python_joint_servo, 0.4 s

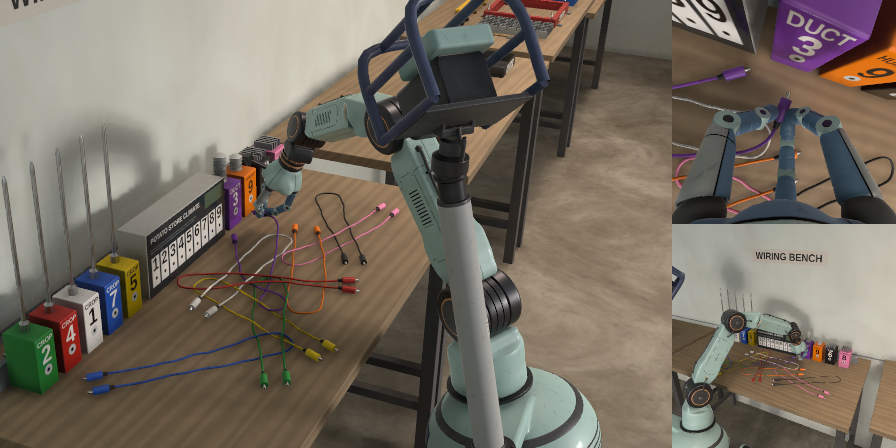R joints 34 19 87 29 42 53, 556 -286 55, 44 -3 -90, -20 -98 -6, 5, tips 0 -16 145, 6 6 146, -3 7 142. Torso joints 80. Base. Camera -301 1491 1005, 32 -84 -45, -93 -37 3
arm.servo_j([0.585, 0.339, 1.514, 0.502, 0.737, 0.929])
arm.gripper.move(0.005)
arm.move_thumb(0.000, -0.016, 0.145)
arm.move_index(0.006, 0.006, 0.146)
arm.move_middle(-0.003, 0.007, 0.142)
torso.move(0.080)
base.move(0.000, 0.000, 0.000)

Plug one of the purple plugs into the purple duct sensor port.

arm.servo_j([0.599, 0.366, 1.496, 0.572, 0.744, 0.794])
arm.gripper.move(0.033)
arm.move_thumb(0.000, 0.015, 0.125)
arm.move_index(-0.028, -0.016, 0.109)
arm.move_middle(0.022, -0.013, 0.116)
